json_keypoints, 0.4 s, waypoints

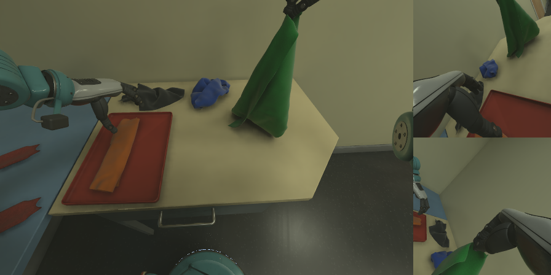R 558 -156 1160, 34 38 -86, 57 64 51, 0, tips 14 39 126, 21 48 125, 5 48 124. L 502 216 943, 15 -9 -98, -85 50 -17, 84, tips 15 3 124, 21 -96 125, 4 -97 125. Base. Head 0 52. Camera 201 0 1226, 62 0 -78, 0 -100 0
{"right": {"points": [517.4, -201.1, 1263.5, 552.1, -162.1, 1155.0, 563.6, -149.2, 1165.1], "thumb": [13.9, 39.1, 125.7], "index": [20.9, 47.7, 124.8], "middle": [4.7, 48.5, 124.5]}, "left": {"points": [483.7, 227.0, 1061.4, 457.5, 242.3, 934.2, 546.0, 190.7, 952.3], "thumb": [14.7, 2.6, 124.1], "index": [20.8, -96.0, 125.1], "middle": [3.9, -96.9, 124.8]}, "base": [0.0, 0.0, 0.000], "head": [0.001, 0.900]}

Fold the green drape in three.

{"right": {"points": [499.2, -187.2, 1295.5, 537.6, -142.1, 1190.6, 548.3, -129.4, 1201.9], "thumb": [18.1, 70.2, 112.1], "index": [18.9, 31.0, 116.9], "middle": [5.2, 41.5, 120.5]}, "left": {"points": [483.7, 227.0, 1061.4, 457.4, 242.4, 934.2, 546.2, 190.6, 952.4], "thumb": [14.8, 2.6, 124.1], "index": [20.8, -96.7, 125.1], "middle": [3.8, -96.7, 124.8]}, "base": [0.1, -0.1, 0.000], "head": [0.001, 0.899]}
